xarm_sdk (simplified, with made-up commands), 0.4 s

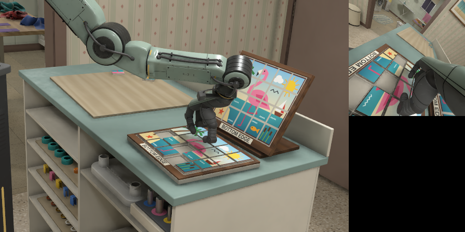R 292 -492 40, 0 0 -100, 63 77 0, 33, tips 21 21 130, 22 92 131, 8 53 78, -14 51 70. Base. Camera -1005 -925 611, 87 35 -35, 39 -92 7
arm.set_servo_cartesian([292.5, -492.3, 40.4, -179.7, 0.1, 140.8])
arm.set_gripper_position(240)
arm.move_thumb(21.3, 20.9, 129.6)
arm.move_index(21.9, 91.6, 131.2)
arm.move_middle(8.2, 53.5, 78.1)
arm.move_ring(-13.8, 51.0, 69.5)
base.move(0.0, 0.0, 0.0)

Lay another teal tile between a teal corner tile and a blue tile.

arm.set_servo_cartesian([360.0, -435.7, 57.6, -179.6, 0.2, 137.1])
arm.set_gripper_position(222)
arm.move_thumb(21.7, 21.8, 129.1)
arm.move_index(21.9, 90.0, 130.3)
arm.move_middle(8.2, 52.5, 88.6)
arm.move_ring(-13.7, 48.3, 78.9)
